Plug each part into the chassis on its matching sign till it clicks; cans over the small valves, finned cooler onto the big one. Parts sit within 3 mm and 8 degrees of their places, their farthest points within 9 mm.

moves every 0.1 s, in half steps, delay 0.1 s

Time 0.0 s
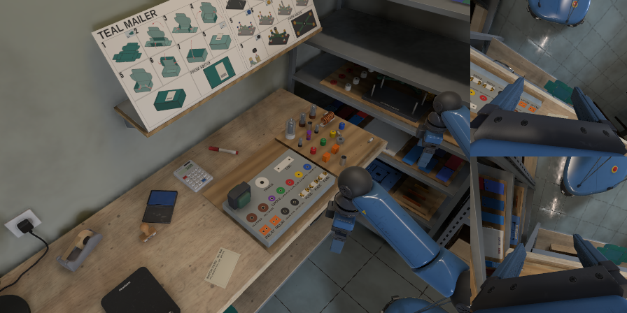C547 R648731455500600500465500406094e676694384 L555715369500600500465500406094e607680313

hold
B501500500
B504499498
L500500500 B508498496
B512498495
B515497493
B519496491
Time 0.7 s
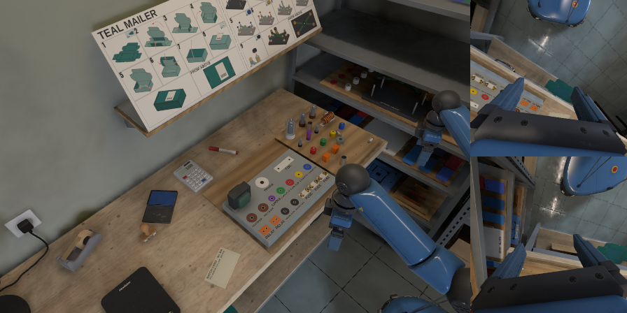C547 R646731457500600500464500407094e673694386 L553715372500600500464500407094e603680316

B522495490
B525495489
B527494488
B530494486
B532493485
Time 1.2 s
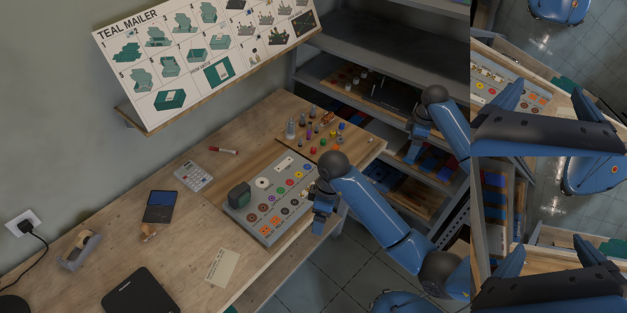C547 R641731466500600500460500408094e664694395 L543715385500600500460500408094e591680328

B534493485
B536493484
B537493483
B537492483
B537492483
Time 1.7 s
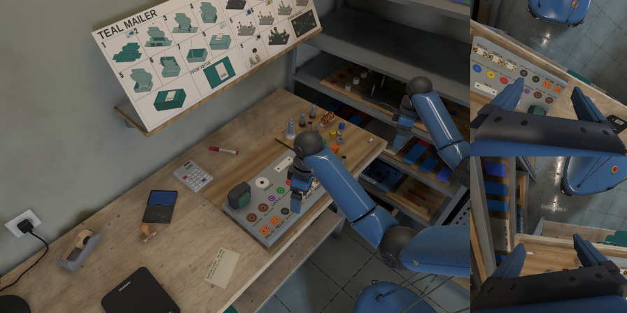C547 R633731479500600500454500411094e652694406 L531715404500600500454500411094e574680345

B537492483
B537492483
B537492483
B535492484
B534493485
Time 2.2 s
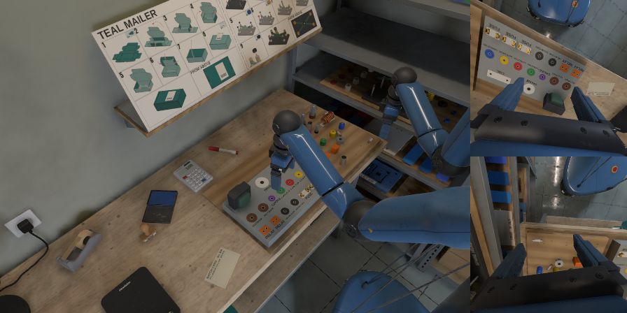C547 R626731494500600500448500414094e640694420 L519715426500600500448500414094e559680363

B532494486
B529494487
B526494488
B524495489
B521496490
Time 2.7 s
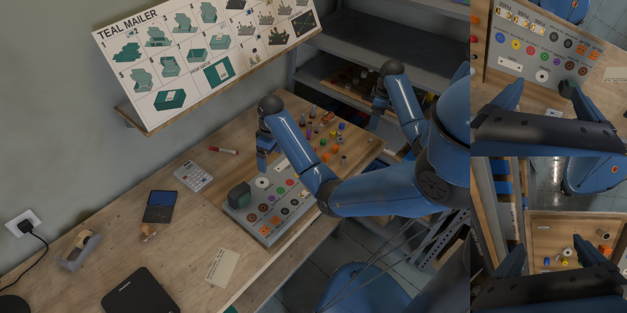C547 R621731506500600500444500417094e631694430 L510715443500600500444500417094e547680378

B518496492
B514497494
B510498495
B507499497
hold
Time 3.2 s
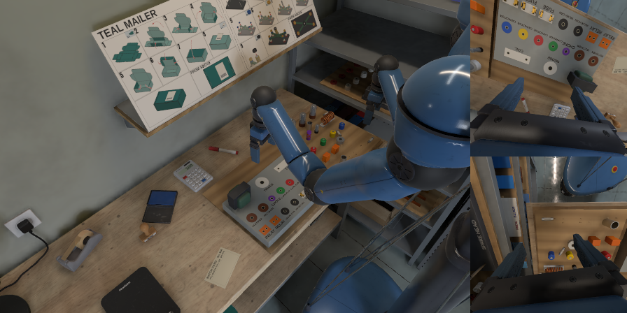C547 R619731512500600500442500419094e628694435 L507715452500600500442500419094e543680385

hold
hold
hold
hold
hold
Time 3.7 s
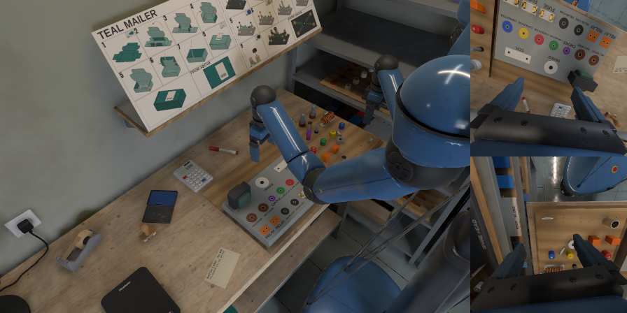C547 R619731512500600500442500419094e628694435 L507715452500600500442500419094e542680385

R489502493 L494500498
R475504484500502500460 L491500493500498500500
R455510468500506500460 L481500488500494500500
R434516454500508500460 L473498484500492500500
R416522447500508500500 L464498477500490500500
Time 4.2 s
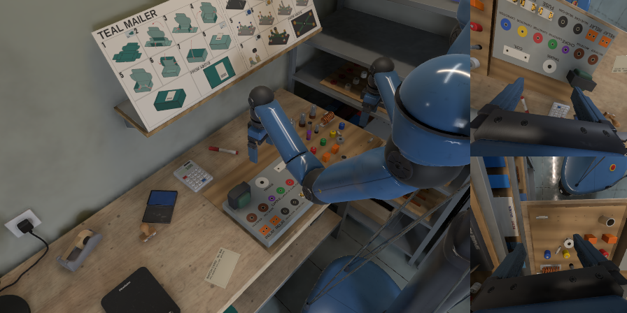C547 R611733507501600500439500420090e628695430 L504715451500600500444500417094e541680384

R407528440500510502460 L456500472500488500500
R405532438500510502473 L451500468500486500500
R407532440500510502500 L447500463500486500500
R412534442500510502500 L441500457500484500500
R420536449500508502500 L438500451500482500500
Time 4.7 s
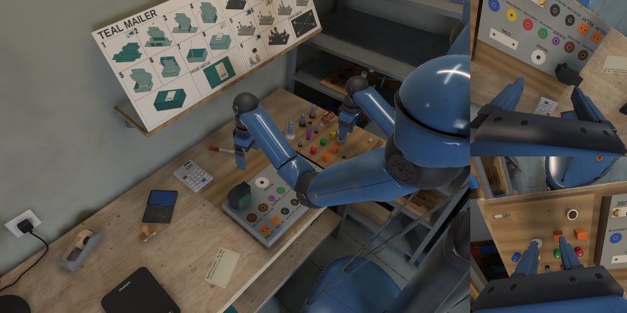C547 R586741491501600500432501426042e631695426 L490715442500600500455500411094e535680380

R437534459498506502500 L434498444500480500500
R452532470498506502500 L433498438500480502500
R471526484 L435500432500478502500
R487518493 L436500428500478500500
R496510496 L436498424500478500500
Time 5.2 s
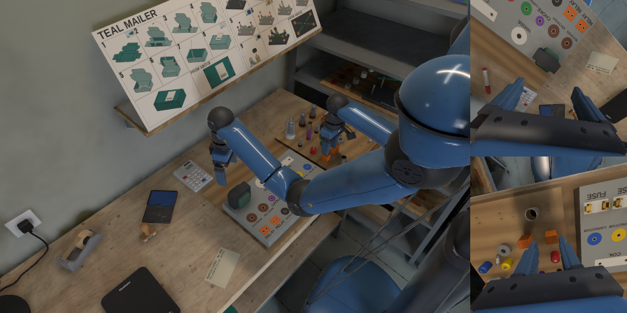C547 R573750482500600500429500430042e630695427 L472715425500600500474501404094e528680373

L439498419498476500500
L443500415498476500500
L445500411500476502500
L449500409500478502500
L453500410500478500500
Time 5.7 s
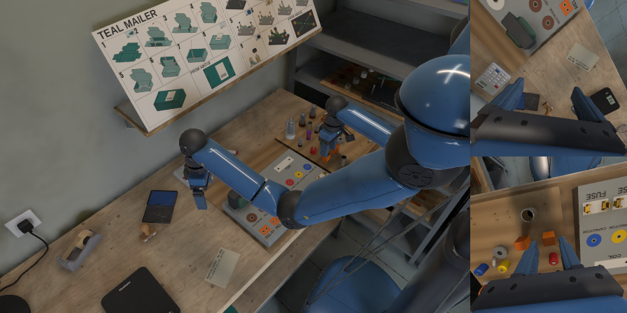C547 R572751482500600500429500430042e630695427 L455715402500600500496500400094e522680364

L458500408500476500500
L463498409498476500500
L469498409498478500500
L473500413500480502500
L479500416500480502500
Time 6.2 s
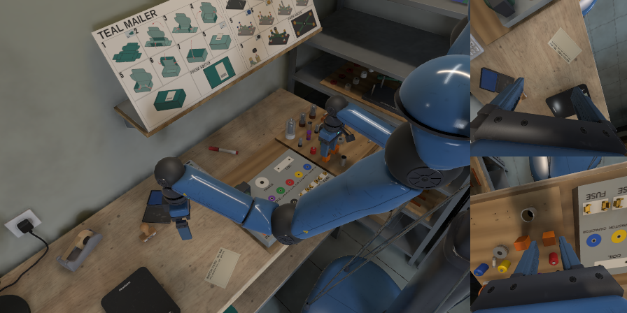C547 R572751482500600500429500430042e630695427 L445715376500600500518500402094e518680354

L483498420498482500500
L486498427498484500500
L490500433500484500500
L493500441500486500500
L494500447500488500500
